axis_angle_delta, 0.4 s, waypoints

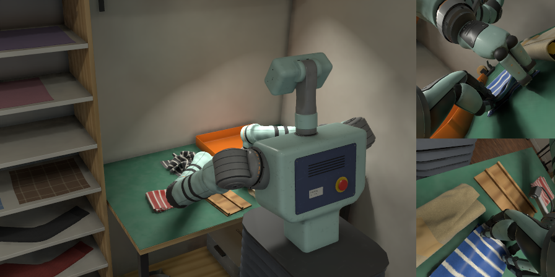R 451 -90 23, 7 -45 -89, -14 88 -46, 0, tips 13 47 102, 18 57 105, 3 56 104. L 529 -78 23, 8 -53 -84, -14 83 -54, 0, tips 12 -26 104, 19 -36 103, 4 -36 104. Base. Camera -886 870 1013, 78 -44 -44, -48 -87 2

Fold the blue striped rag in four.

right position: 0.0 0.0 0.0; rotation: 0.88 -0.37 0.31 0.1; thumb: 0.2 1.0 -0.4; index: -0.1 -0.9 -0.2; middle: 0.0 -0.2 -0.1
left position: 0.1 -0.2 0.0; rotation: 0.96 0.06 -0.27 0.1; thumb: 0.2 -1.4 -0.5; index: -0.3 0.7 -0.4; middle: 0.0 0.3 -0.2
